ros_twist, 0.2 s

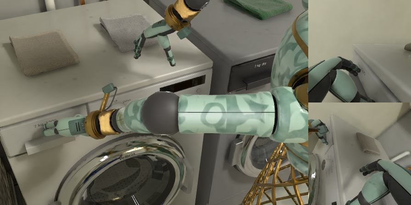R 438 -46 913, 0 0 -100, 100 0 0, 81, tips 13 -10 103, 18 89 104, 3 90 105. L 601 157 794, 66 -43 -61, -61 -78 -12, 65, tips 10 -1 104, 16 -79 105, 4 -78 105. Camera 138 640 1379, 31 -71 -63, -92 -40 0

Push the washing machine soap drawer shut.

right_twist: {linear: {x: 0.015, y: -0.009, z: -0.006}, angular: {x: 0.00, y: 0.02, z: 0.00}}
right_gripper: {position: 0.081}
right_thumb: {thumb_x: 0.000, thumb_y: 0.000, thumb_z: 0.000}
right_index: {index_x: 0.000, index_y: 0.000, index_z: 0.000}
right_middle: {middle_x: 0.000, middle_y: 0.000, middle_z: 0.000}
left_twist: {linear: {x: -0.079, y: 0.029, z: -0.010}, angular: {x: -0.35, y: 0.13, z: 0.15}}
left_gripper: {position: 0.065}
left_thumb: {thumb_x: 0.005, thumb_y: -0.001, thumb_z: 0.000}
left_index: {index_x: 0.007, index_y: 0.001, index_z: 0.002}
left_middle: {middle_x: 0.000, middle_y: 0.000, middle_z: 0.000}
